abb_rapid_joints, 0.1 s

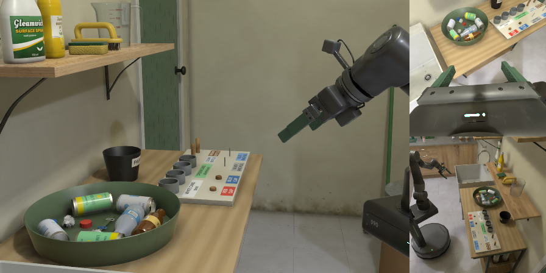R joints -35 17 108 -52 71 120, 469 39 329, 37 -65 -66, -86 -50 1, 110. Torso joints 458. Base. Camera 958 806 538, -34 -91 -24, -94 35 -1
MoveAbsJ [-35.5,16.8,108.3,-51.7,71.1,120.3], vmax, fine, tool0;
g_MoveTo 110.0;
Set_torso [458.2];
Set_base [0.0,0.0,0.0];

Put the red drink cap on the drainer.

Set_base [37.9,-0.3,-6.2];
